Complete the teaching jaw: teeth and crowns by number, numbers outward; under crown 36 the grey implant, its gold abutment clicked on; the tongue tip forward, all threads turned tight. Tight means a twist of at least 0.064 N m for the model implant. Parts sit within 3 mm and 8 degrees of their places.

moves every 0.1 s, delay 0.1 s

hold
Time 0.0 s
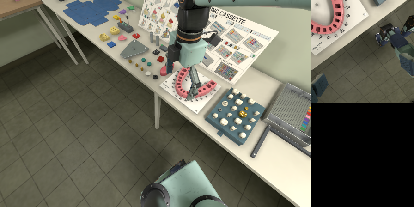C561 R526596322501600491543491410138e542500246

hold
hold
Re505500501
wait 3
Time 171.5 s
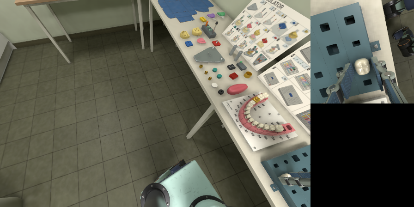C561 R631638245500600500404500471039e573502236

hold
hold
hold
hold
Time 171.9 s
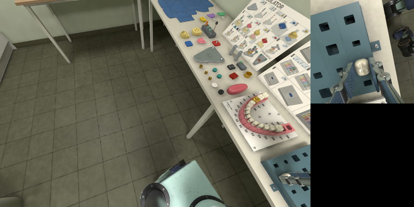C561 R631638245500600500404500471029e574502236

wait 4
R500491501
R500480501
R500468500
R501461500500499500500
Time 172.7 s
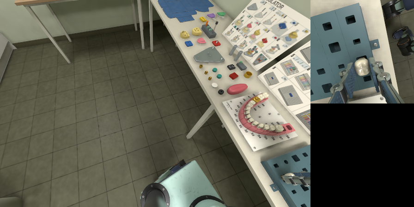C561 R631633245500600500404500471029e571501234

R503462506500495500500
R506468515500488500500
R511479529499476500500
R517489541499466500500
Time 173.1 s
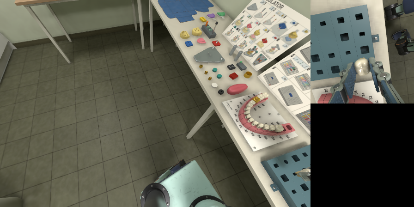C561 R633617250500600500409500459029e563498228

R520497549500461501500
R520500551501459501500
R520502551501459500500
R520502550501459499500
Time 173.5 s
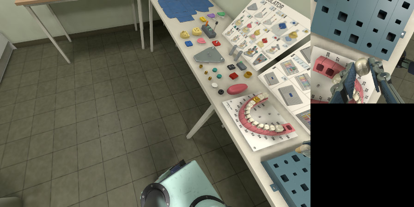C561 R642616270499600499447499415029e571502237

R520505549501459499500
R519507546501462499500
R514510534501472500500
R508510521501483500500
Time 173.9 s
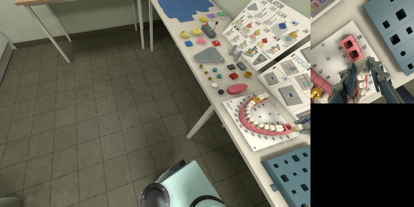C561 R650618291500600499502499400029e582510247

R504506509501492499500
hold
R500500500
hold
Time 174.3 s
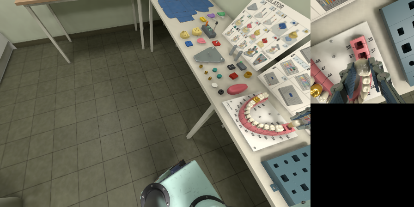C561 R651620294500600500513500401029e585513250

R500502500
R500511499
R500522499
R500526500
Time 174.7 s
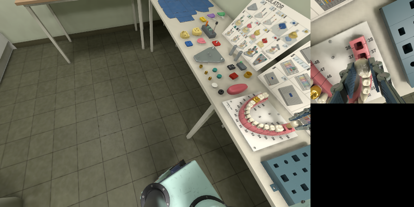C561 R651624294500600499512499401029e586513251

R500524500
R499520500
R500515500
R500509500
